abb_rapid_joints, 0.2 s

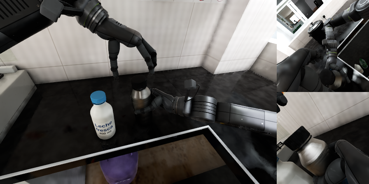R joints 79 74 -78 132 -133 19 -65, 453 -114 95, 9 93 -35, 100 -9 1, 51, tips 16 10 124, 21 76 125, 4 76 125, -13 80 122, -27 82 109. L joints 117 13 -78 70 138 -76 -45, 437 -96 246, -6 -20 -98, 32 92 -21, 90, tips 15 6 124, 21 -99 125, 4 -99 125, -12 -100 122, -28 -99 105. Torso joints 211. Camera 143 -26 409, 75 -23 -62, -26 -96 3
T_ROB_R: MoveAbsJ [79.3,74.3,-78.0,132.0,-133.3,19.3,-65.3], vmax, fine, tool0;
T_ROB_R: g_MoveTo 51.1;
T_ROB_R: Set_thumb [15.6,9.9,124.3];
T_ROB_R: Set_index [21.5,75.5,125.2];
T_ROB_R: Set_middle [4.3,76.4,124.8];
T_ROB_R: Set_ring [-12.7,79.6,122.0];
T_ROB_R: Set_little [-27.2,82.2,109.0];
T_ROB_L: MoveAbsJ [117.2,12.6,-77.8,70.4,138.1,-75.7,-44.6], vmax, fine, tool0;
T_ROB_L: g_MoveTo 90.3;
T_ROB_L: Set_thumb [14.6,6.1,124.2];
T_ROB_L: Set_index [21.2,-99.3,125.4];
T_ROB_L: Set_middle [3.5,-99.2,125.0];
T_ROB_L: Set_ring [-12.5,-100.1,122.1];
T_ROB_L: Set_little [-28.1,-99.4,104.8];
Set_torso [211.1];

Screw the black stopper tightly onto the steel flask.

T_ROB_R: MoveAbsJ [77.3,77.2,-75.4,130.7,-134.5,14.7,-62.1], vmax, fine, tool0;
T_ROB_R: g_MoveTo 36.2;
T_ROB_R: Set_thumb [13.7,31.7,122.3];
T_ROB_R: Set_index [21.5,64.0,123.7];
T_ROB_R: Set_middle [4.2,71.9,123.4];
T_ROB_R: Set_ring [-12.5,74.6,121.4];
T_ROB_R: Set_little [-25.5,76.9,109.1];
T_ROB_L: MoveAbsJ [119.2,20.7,-78.5,82.1,135.4,-65.8,-33.5], vmax, fine, tool0;
T_ROB_L: g_MoveTo 89.8;
T_ROB_L: Set_thumb [14.7,6.0,124.2];
T_ROB_L: Set_middle [3.6,-99.4,125.0];
T_ROB_L: Set_ring [-12.5,-100.3,122.1];
T_ROB_L: Set_little [-28.0,-99.0,105.0];
